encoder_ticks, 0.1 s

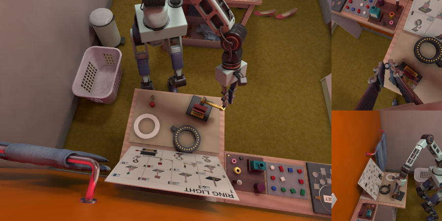R joints 8 31 41 100 -39 37 33, 594 217 976, 39 11 -91, 31 -95 2, 13. Torso joints 318. Base. Camera 831 -93 1648, -35 5 -94, 20 98 -2
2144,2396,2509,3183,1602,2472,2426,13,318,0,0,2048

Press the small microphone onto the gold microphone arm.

2125,2399,2485,3198,1577,2445,2458,8,318,0,0,2048
